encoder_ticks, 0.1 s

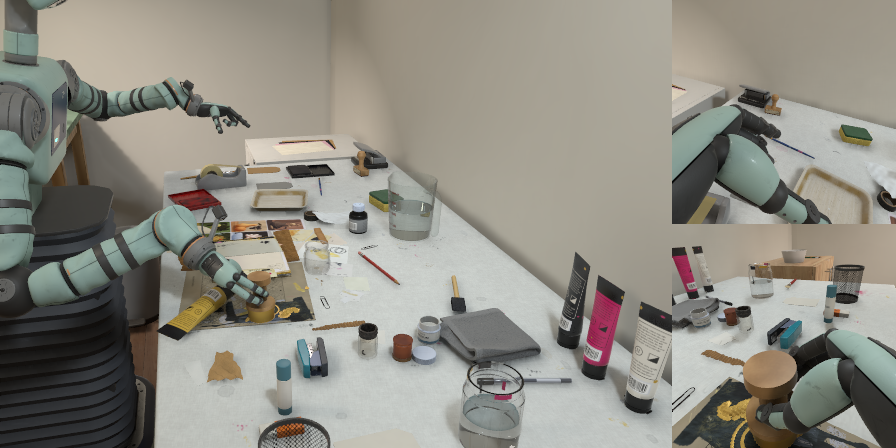R joints 4 30 5 118 12 -87 138, 485 -445 53, 74 3 -68, 6 -100 3, 20, tips 12 18 105, 21 50 106, 5 51 106. L joints 18 68 -7 131 51 -61 127, 517 261 203, 47 -67 -57, -82 -57 0, 61, tips 13 11 103, 13 -89 104, 5 -36 62. Torso joints 198. Base. Camera 380 -1400 575, 24 90 -37, 97 -25 0
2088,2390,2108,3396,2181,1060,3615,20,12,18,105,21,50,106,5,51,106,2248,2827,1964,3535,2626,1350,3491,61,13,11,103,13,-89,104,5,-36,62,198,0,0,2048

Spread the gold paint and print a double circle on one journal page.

2088,2389,2105,3391,2177,1064,3616,5,15,34,101,19,40,102,5,45,104,2249,2826,1963,3534,2626,1351,3490,61,13,11,103,13,-89,104,5,-37,62,198,0,0,2048
